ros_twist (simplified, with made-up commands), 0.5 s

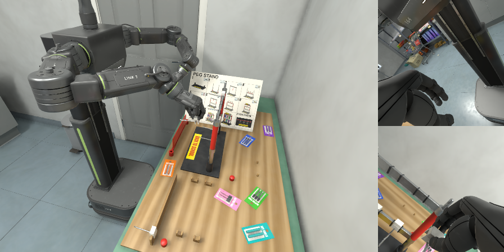R 591 -218 302, 23 5 -97, 97 -2 23, 9, tips 13 27 104, 20 49 106, 6 49 105, -9 35 47, -18 35 43. L 381 113 212, -6 -6 -100, 73 68 -9, 21, tips 12 -23 105, 20 -57 106, 5 -57 105, -8 -34 55, -18 -33 50. Base. Camera 688 -805 706, -16 78 -60, 97 24 4

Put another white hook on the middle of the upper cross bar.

right_twist: {linear: {x: 0.083, y: 0.187, z: 0.078}, angular: {x: -0.09, y: -0.30, z: -0.02}}
right_gripper: {position: 0.000}
right_thumb: {thumb_x: 0.000, thumb_y: 0.000, thumb_z: 0.000}
right_index: {index_x: 0.000, index_y: 0.000, index_z: 0.000}
right_middle: {middle_x: 0.000, middle_y: 0.000, middle_z: 0.000}
right_ring: {ring_x: 0.000, ring_y: 0.000, ring_z: 0.000}
right_little: {little_x: 0.000, little_y: 0.000, little_z: 0.000}
left_twist: {linear: {x: 0.000, y: 0.001, z: 0.000}, angular: {x: 0.00, y: 0.00, z: 0.00}}
left_gripper: {position: 0.021}
left_thumb: {thumb_x: 0.000, thumb_y: 0.000, thumb_z: 0.000}
left_index: {index_x: 0.000, index_y: 0.000, index_z: 0.000}
left_middle: {middle_x: 0.000, middle_y: 0.000, middle_z: 0.000}
left_ring: {ring_x: 0.000, ring_y: 0.000, ring_z: 0.000}
left_little: {little_x: 0.000, little_y: 0.000, little_z: 0.000}
cmd_vel: {linear: {x: 0.000, y: 0.000}, angular: {z: 0.000}}
